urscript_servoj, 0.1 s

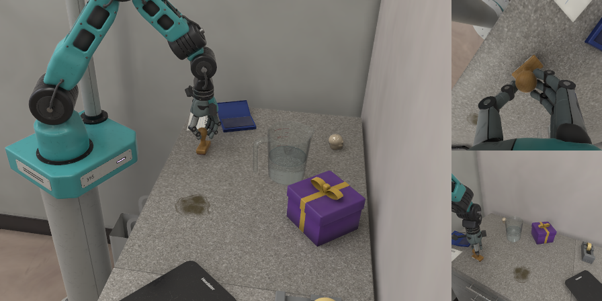R joints -44 29 119 0 33 -32, 313 287 66, -1 0 -100, 23 97 -1, 21, tips 0 -19 122, 19 17 123, 0 17 123, -19 11 122. Camera 1169 -678 869, -52 65 -56, 78 63 0
servoj([-0.7735, 0.5015, 2.0767, -0.0024, 0.5721, -0.5643])
rq_move(205)
set_thumb([0.000, -0.019, 0.122])
set_index([0.019, 0.017, 0.123])
set_middle([0.000, 0.017, 0.123])
set_ring([-0.019, 0.011, 0.122])

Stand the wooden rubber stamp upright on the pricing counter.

servoj([-0.7735, 0.5098, 2.0798, -0.0024, 0.5602, -0.5643])
rq_move(242)
set_thumb([0.000, -0.011, 0.120])
set_index([0.019, 0.010, 0.121])
set_middle([0.000, 0.010, 0.121])
set_ring([-0.019, 0.010, 0.121])
